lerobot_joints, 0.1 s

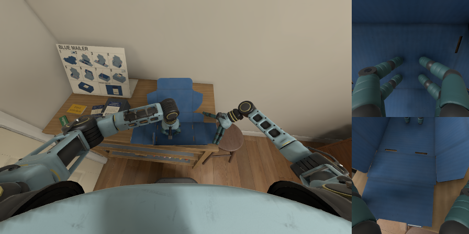R joints 20 45 -36 83 95 -75 0, 425 -189 813, -10 70 -71, 99 14 0, 112, tips 18 -95 113, 19 95 113, -19 93 114, -19 -94 113. L joints 51 20 -80 95 51 -88 -19, 408 27 818, 4 1 -100, 0 100 1, 27, tips 19 23 131, 19 -20 130, -19 -22 131, -19 23 131. Torso joints 739. Base. Head 0 58. Camera 119 -1 1425, 53 0 -85, 0 -100 0
{"right_j1.pos": 20.0, "right_j2.pos": 45.4, "right_j3.pos": -35.6, "right_j4.pos": 83.4, "right_j5.pos": 95.0, "right_j6.pos": -74.8, "right_j7.pos": 0.4, "right_grip.pos": 100, "right_thumb_x.pos": 18.5, "right_thumb_y.pos": -94.7, "right_thumb_z.pos": 112.8, "right_index_x.pos": 18.6, "right_index_y.pos": 94.8, "right_index_z.pos": 112.7, "right_middle_x.pos": -18.6, "right_middle_y.pos": 92.8, "right_middle_z.pos": 114.1, "right_ring_x.pos": -18.6, "right_ring_y.pos": -93.9, "right_ring_z.pos": 113.2, "left_j1.pos": 50.9, "left_j2.pos": 20.4, "left_j3.pos": -79.6, "left_j4.pos": 94.6, "left_j5.pos": 51.0, "left_j6.pos": -88.1, "left_j7.pos": -18.6, "left_grip.pos": 24, "left_thumb_x.pos": 18.8, "left_thumb_y.pos": 22.5, "left_thumb_z.pos": 130.7, "left_index_x.pos": 18.6, "left_index_y.pos": -20.4, "left_index_z.pos": 130.1, "left_middle_x.pos": -18.6, "left_middle_y.pos": -22.4, "left_middle_z.pos": 130.9, "left_ring_x.pos": -18.6, "left_ring_y.pos": 23.0, "left_ring_z.pos": 131.1, "t1.pos": 739.3, "forward.pos": 0.0, "left.pos": 0.0, "turn_left.pos": 0.0, "pan.pos": 0.0, "tilt.pos": 58.0}

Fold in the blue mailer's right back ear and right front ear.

{"right_j1.pos": 16.9, "right_j2.pos": 46.7, "right_j3.pos": -35.5, "right_j4.pos": 88.2, "right_j5.pos": 94.4, "right_j6.pos": -72.4, "right_j7.pos": 2.4, "right_grip.pos": 100, "right_thumb_x.pos": 18.5, "right_thumb_y.pos": -94.8, "right_thumb_z.pos": 112.5, "right_index_x.pos": 18.6, "right_index_y.pos": 94.4, "right_index_z.pos": 112.5, "right_middle_x.pos": -18.6, "right_middle_y.pos": 94.5, "right_middle_z.pos": 112.4, "right_ring_x.pos": -18.6, "right_ring_y.pos": -94.7, "right_ring_z.pos": 112.3, "left_j1.pos": 50.2, "left_j2.pos": 20.6, "left_j3.pos": -80.1, "left_j4.pos": 94.2, "left_j5.pos": 49.9, "left_j6.pos": -86.7, "left_j7.pos": -18.2, "left_grip.pos": 32, "left_thumb_x.pos": 17.8, "left_thumb_y.pos": 24.3, "left_thumb_z.pos": 131.6, "left_index_x.pos": 18.6, "left_index_y.pos": -27.7, "left_index_z.pos": 132.8, "left_middle_x.pos": -18.6, "left_middle_y.pos": -22.8, "left_middle_z.pos": 131.0, "left_ring_x.pos": -18.6, "left_ring_y.pos": 22.7, "left_ring_z.pos": 131.2, "t1.pos": 738.5, "forward.pos": -0.1, "left.pos": -0.1, "turn_left.pos": 0.0, "pan.pos": 0.0, "tilt.pos": 58.0}
